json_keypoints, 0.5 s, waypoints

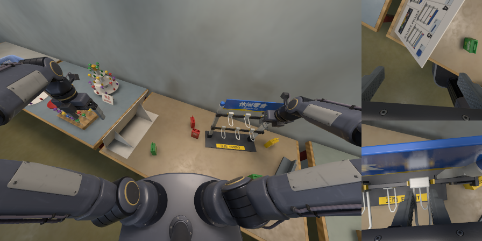R 419 -451 296, 37 -4 -93, -11 -99 0, 23. L 371 411 402, 0 0 -100, 0 -100 0, 110. Base. Head 0 54. Camera 45 0 830, 58 0 -81, 0 -100 0
{"right": {"points": [374.6, -446.4, 406.9, 421.6, -429.8, 295.7, 417.0, -472.6, 295.7]}, "left": {"points": [371.1, 411.0, 521.5, 370.8, 345.9, 401.6, 370.8, 475.9, 401.5]}, "base": [0.0, 0.0, 0.000], "head": [0.002, 0.950]}

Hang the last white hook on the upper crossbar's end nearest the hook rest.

{"right": {"points": [373.6, -446.9, 406.9, 421.9, -420.6, 295.8, 415.5, -482.3, 295.7]}, "left": {"points": [370.8, 410.4, 521.7, 370.7, 345.3, 401.7, 370.8, 475.3, 401.6]}, "base": [0.0, 0.4, 0.000], "head": [0.003, 0.950]}
